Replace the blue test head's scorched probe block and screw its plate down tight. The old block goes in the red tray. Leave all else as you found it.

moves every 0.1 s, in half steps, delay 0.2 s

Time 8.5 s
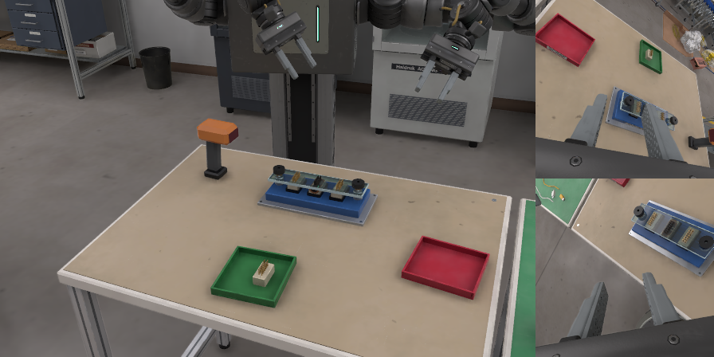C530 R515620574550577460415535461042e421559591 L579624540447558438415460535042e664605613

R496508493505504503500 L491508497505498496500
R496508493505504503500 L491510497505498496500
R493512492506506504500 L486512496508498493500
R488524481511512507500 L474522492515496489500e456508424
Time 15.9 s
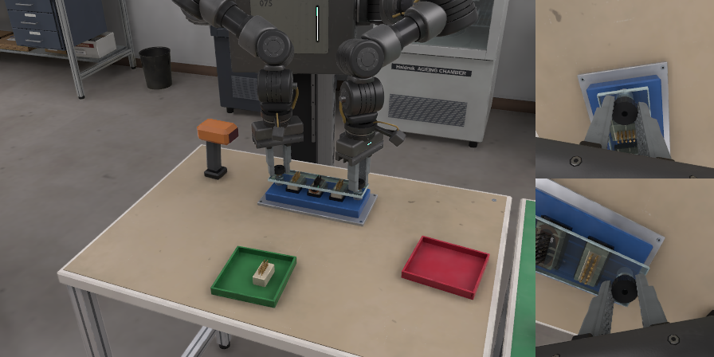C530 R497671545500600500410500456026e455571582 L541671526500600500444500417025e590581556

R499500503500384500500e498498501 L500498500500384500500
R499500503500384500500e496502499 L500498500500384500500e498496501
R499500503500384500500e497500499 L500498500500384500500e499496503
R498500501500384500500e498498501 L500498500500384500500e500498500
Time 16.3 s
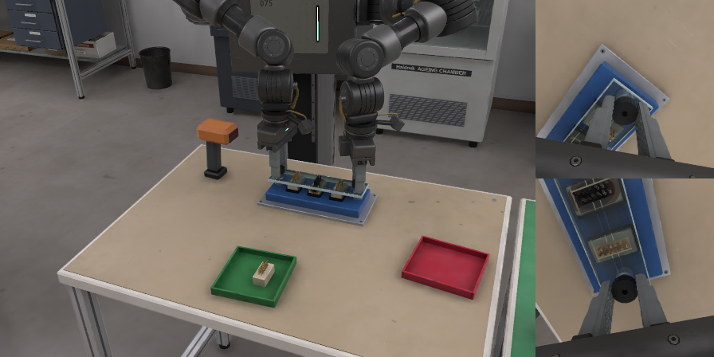C530 R497671545500600500473500404026e455571582 L541671526500600500524500403025e591581556

R498500501500384500500e497500499 L500498500500384500500e498498501
R498500501500386500500 L500498500500384500500
R498500501500406500500 L500498500500406500500
R498500501500450500500 L500498500500450500500
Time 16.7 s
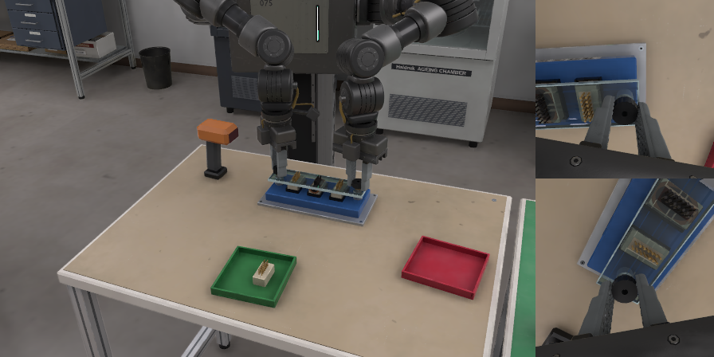C530 R497671545500600500553500415026e455571582 L541671526500600500588500452025e591581556

R498500501500484500500 L500498500500484500500
hold
hold
R498500501500500500510 L500498500500500500511
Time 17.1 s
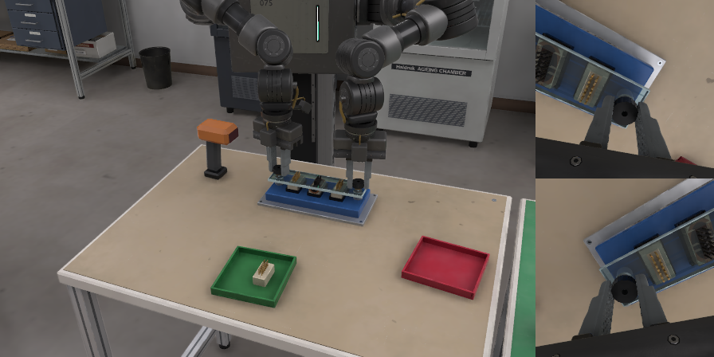C530 R497671546500600500578500437026e456569583 L541671526500600500599500484025e591583556

hold
hold
hold
R502500499500522500500 L500500500500522500500e496492501
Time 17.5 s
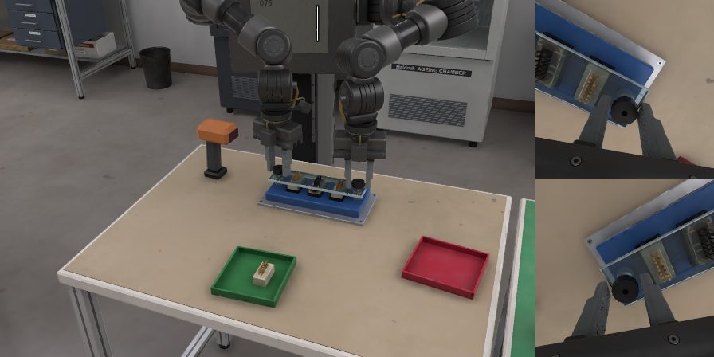C530 R497671546500600500578500437036e456569583 L541671526500600500599500484036e591583556

R502500499500566500500 L500500500500566500500
R500498500500600500500 L498500501500600500500
R498498501500614500500 L498500501500614500500e489476504
R498500501500614500500 L500500500500614500500
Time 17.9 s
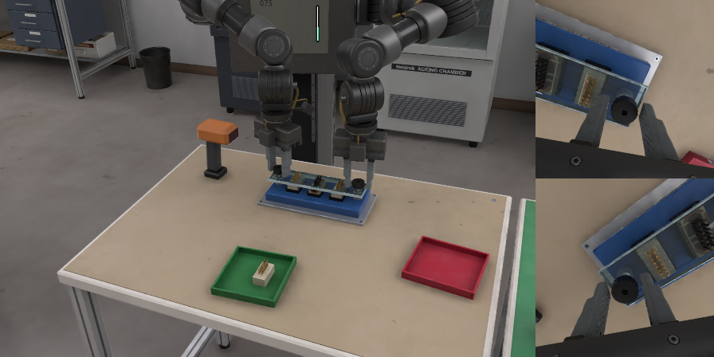C530 R497671545500600500546500411036e454572581 L541671526500600500584500446036e590581556

R500500500500616500500 L500498500500616500500
R502500499500614500500 L501500502500614500500e491478505
R501500502500616500500 L500500500500616500500
R500500500500616500500 L500500500500616500500
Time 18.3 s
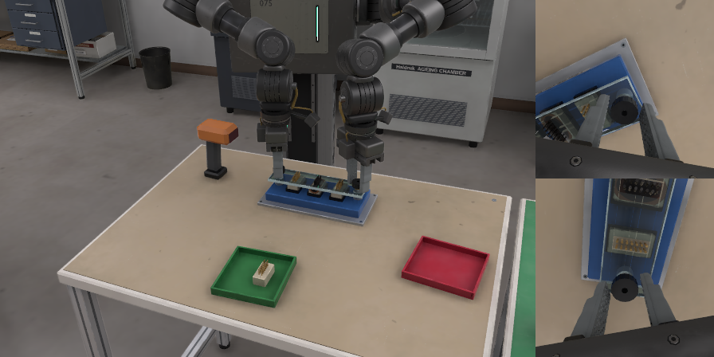C530 R497671545500600500476500403036e451578580 L541671526500600500528500404036e588576557

R500500500500616500500e495512497 L498498501500616500500e496492501
R500500500500614500500e500502500 L501500502500616500500e504504499
R500498500498616501500e500498500 L502500499500616500500
R501500502500614500500e502500499 L502500499500614500500e502502499
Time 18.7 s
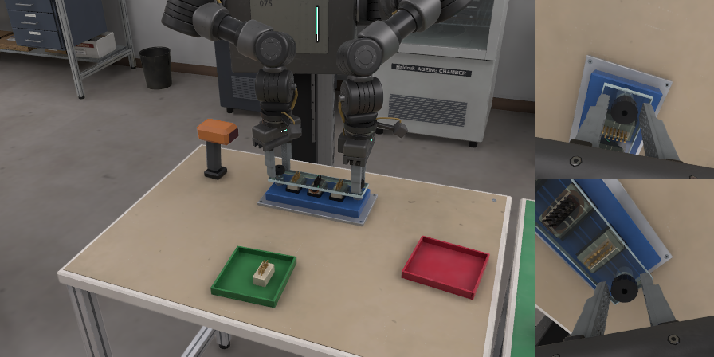C530 R497671545500600500412500453036e450581579 L541671526500600500447500415036e587574558

R501500502500616500500e502502499 L498498501500616500500
R500500500500616500500e503500501 L498500501500616500500e504504499
R500500500500616500500e502502499 L500500500500616500500
R500500500500616500500e500498500 L502500499501616502500e502504499
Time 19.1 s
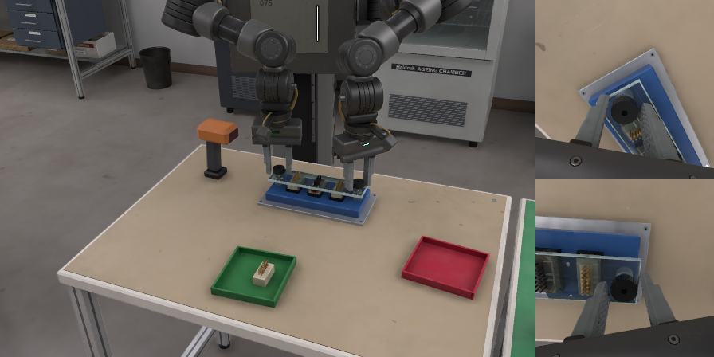C530 R497671546500600500406500533036e450581579 L541671526500600500402500482036e587574558

R500500500500616500500e503494501 L500500500501616502500
R500498500500616500500e503496501 L500500500500616500500e504506499
R501498502500614500500e500500500 L501498502498614501500
R499500503502616499500e500500500 L501500502500616500500e503500501
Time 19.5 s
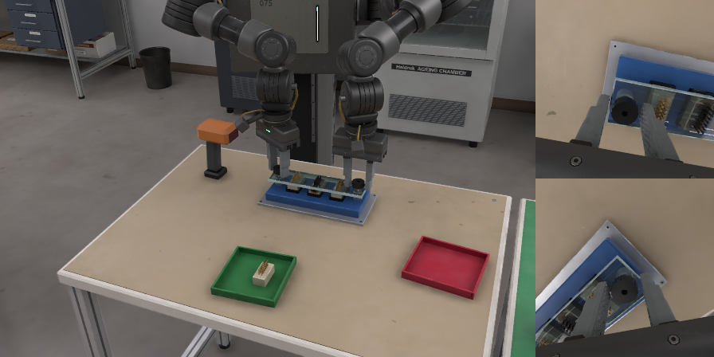C530 R497671545500600500461500592036e450581579 L541671526500600500420500560036e587573558

R500500500502616499500e498502501 L500500500500616500500e500500500
R500500500500616500500e500500500 L498500501500616500500
R500500500500616500500e500500500 L500500500500616500500e500500500
R500500500500616500500e500500500 L500498500500616500500
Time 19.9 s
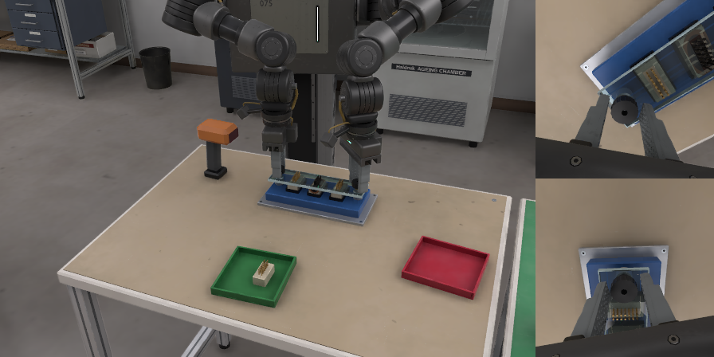C530 R497671546500600500541500591036e450581579 L541671526500600500490500600036e587573558

R500500500500616500500 L500500500500614500500e504506499
R500500500500594500500 L500498500500594500500
R498500501500550500500 L500500500500550500500
L500500500500516500500
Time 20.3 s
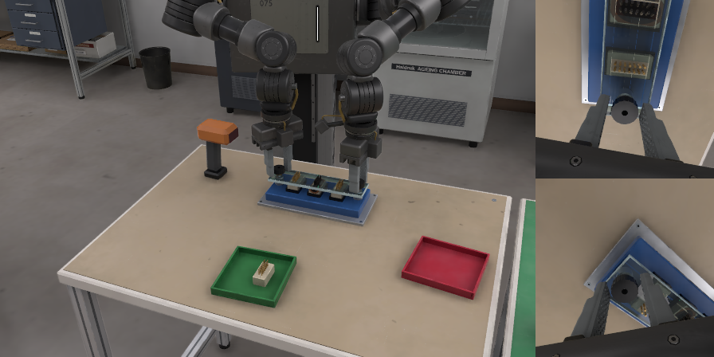C530 R497671546500600500595500531036e449583578 L541671526500600500566500575036e587573558

hold
R500500500500500500464 L500500500500500500464
R500500500
hold
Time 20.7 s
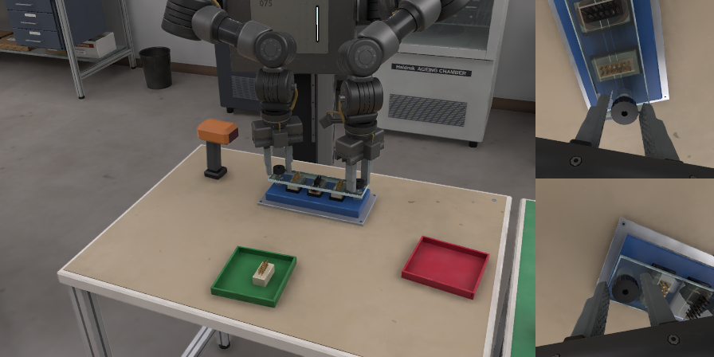C530 R497671546500600500598500518036e449584578 L541671526500600500576500565036e587573558

hold
hold
hold
R500500500500478500500 L500498500500478500500
R500498500500436500500 L500498500500436500500
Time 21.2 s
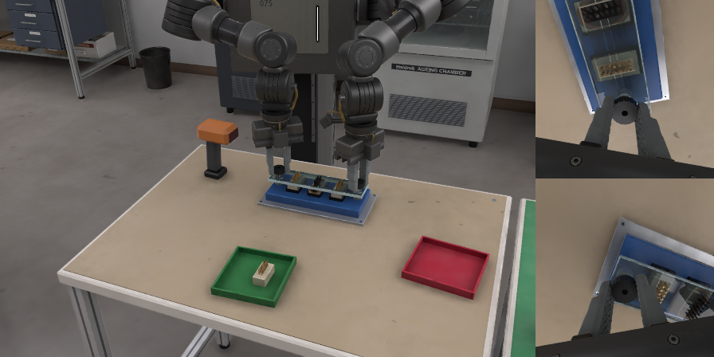C530 R497671546500600500598500518027e449584578 L541671526500600500576500565025e587573558

R500498500500400500500e508472506 L500498500500400500500
R500498500500386500500 L500498500500386500500
R500498500500382500500 L500498500500384500500
R500498500500384500500e513470508 L500498500500384500500
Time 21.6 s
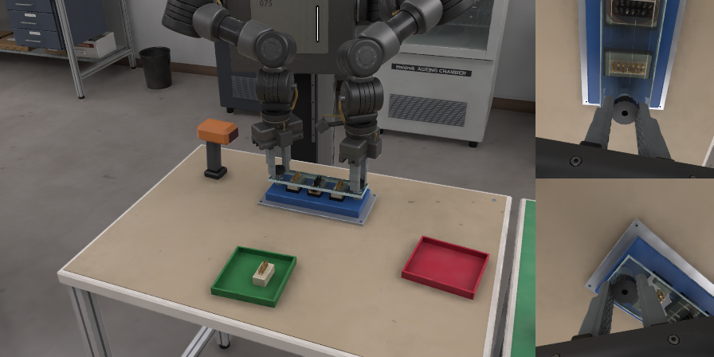C530 R497671546500600500577500563027e450579579 L541671526500600500535500594025e589577557

R500498500500386500500 L500498500500384500500
R500498500500386500500 L500498500500384500500e501512497
R501498502500384500500 L500498500500384500500e500500500
R501498502500384500500e511482507 L500498500500384500500
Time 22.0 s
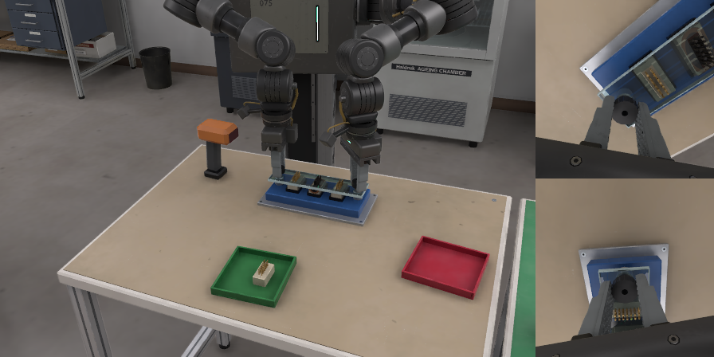C530 R497671545500600500506500600027e453574581 L541671526500600500455500589025e590581556

R501498502500384500500e503494501 L500498500500386500500e498498501
R501498502500384500500e498498501 L500498500500384500500
R501498502500384500500e500498500 L500498500500384500500e498496501
R501498502500384500500e497500499 L500498500500384500500e499498503
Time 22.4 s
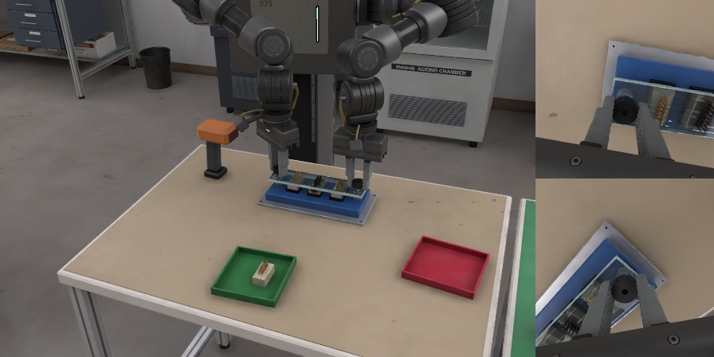C530 R497671545500600500429500571027e455572582 L541671526500600500404500527025e591581556

R501498502500386500500 L500498500500386500500e496492501
R501498502500386500500e500496500 L500498500500384500500e496496501
R501498502500384500500e495504497 L500498500500386500500e498500501
R499498503500384500500e493506498 L500498500500384500500e498498501
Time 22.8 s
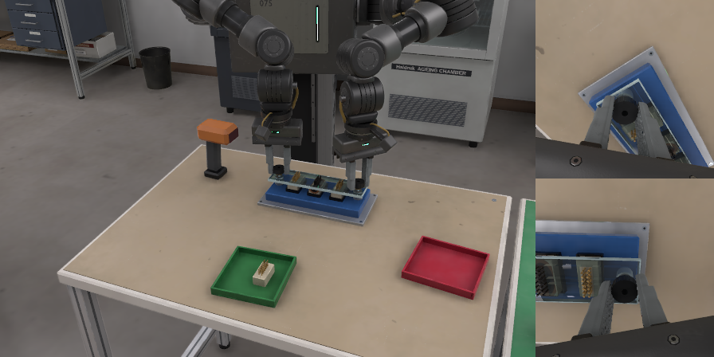C530 R497671545500600500400500496027e455571582 L541671526500600500416500446025e591580556

R499498503500384500500 L500498500500384500500
R499498503500386500500e500496500 L500498500502384499500e496496501
R499498503500384500500e495504497 L500498500502384499500
R499498503500384500500e497504499 L500498500502384499500e498496501
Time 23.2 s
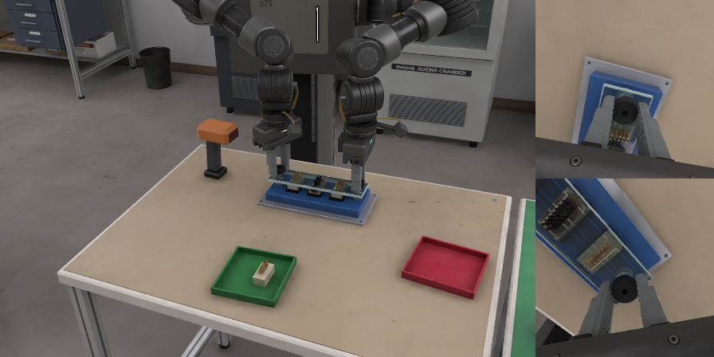C530 R497671545500600500436500423027e455571582 L541671526500600500482500402025e591581556

R498498501500384500500e500498500 L500498500500384500500e501498502
R498498501500384500500e500498500 L500498500500384500500e500500500
R498498501500384500500e500498500 L500498500500384500500e500498500
R498498501500384500500e500498500 L500498500500384500500
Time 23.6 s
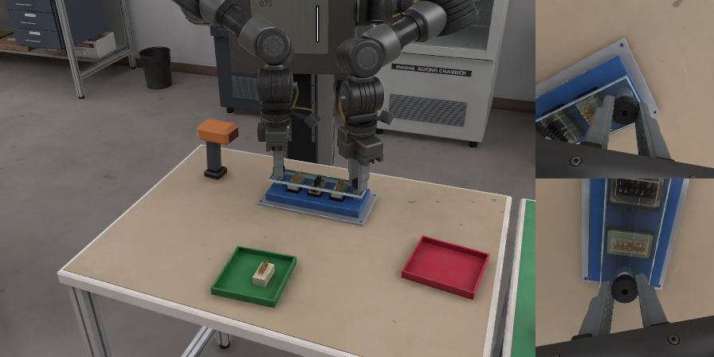C530 R497671545500600500514500401027e454571582 L541671526500600500561500421025e590581556

R498500501500404500500 L500498500500404500500
R498500501500448500500 L500498500500448500500
hold
hold
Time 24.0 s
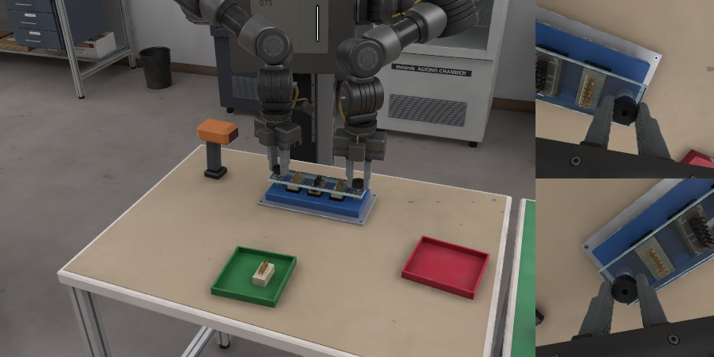C530 R497671545500600500576500435027e455570582 L541671526500600500598500481025e591582556

R498500501500500500510 L500498500500500500511
R498500501500502500509
hold
hold
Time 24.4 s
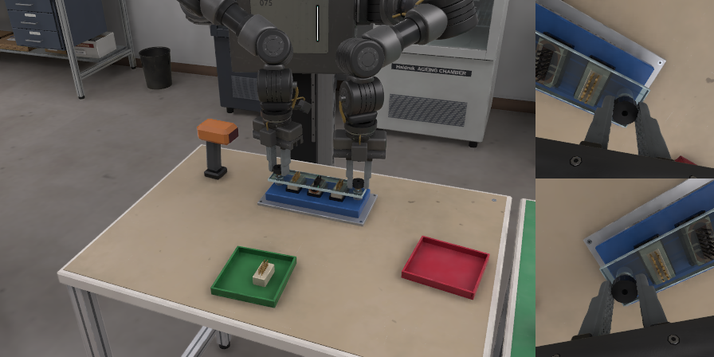C530 R497671545500600500578500437027e455570582 L541671526500600500599500484025e591582556

R502498499500504500500 L501500502500506500500
R502498499500542500500 L501500502500542500500
R501500502500586500500 L500500500500586500500e490480503
R499500503500610500500 L498500501500610500500
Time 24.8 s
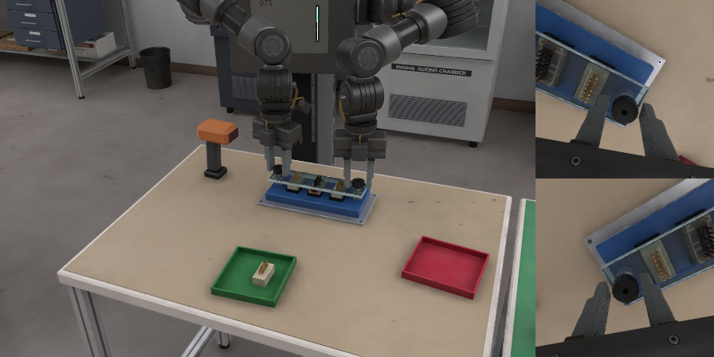C530 R497671545500600500575500433036e455571582 L541670526500600500598500480036e591582556

R498500501500614500500 L498500501500616500500
R500500500500614500500 L500500500500616500500e489478504
R502500499500616500500 L500500500500616500500
R500500500500616500500 L501498502500616500500
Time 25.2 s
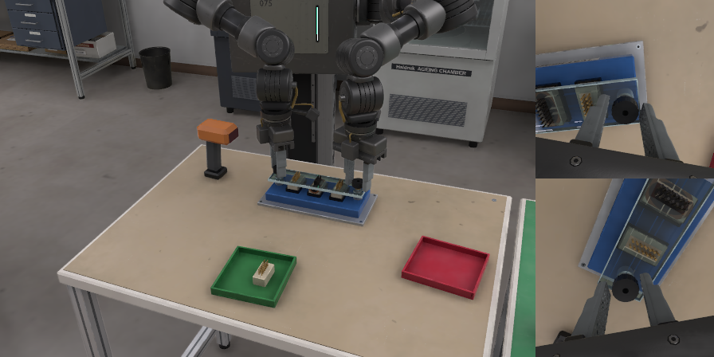C530 R497671546500600500507500400036e451576580 L541671526500600500556500417036e589577557

R498500501500616500500 L499500503500616500500
R500500500500614500500e495512497 L500500500500614500500
R500500500500616500500e502500499 L500500500500616500500e494492502
R500498500500616500500e503498501 L500498500500616500500e504504499
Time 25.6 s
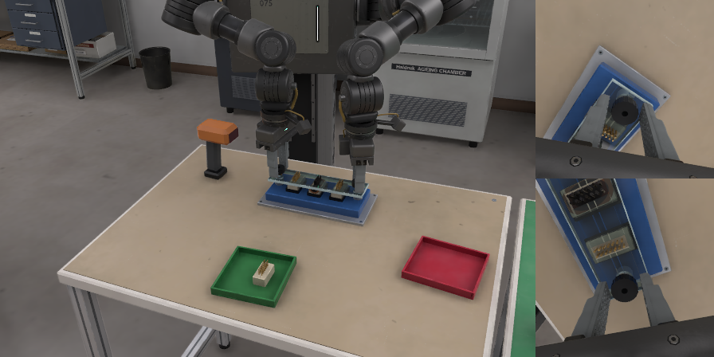C530 R497671546500600500431500428036e449582579 L541671526500600500476500403036e587573558

R503498501500616500500e504496501 L500498500500616500500
R500500500500616500500e502500499 L500500500500616500500e502502499
R500500500500616500500e502502499 L500500500500616500500
R500500500500616500500e500500500 L500500500500616500500e504506499
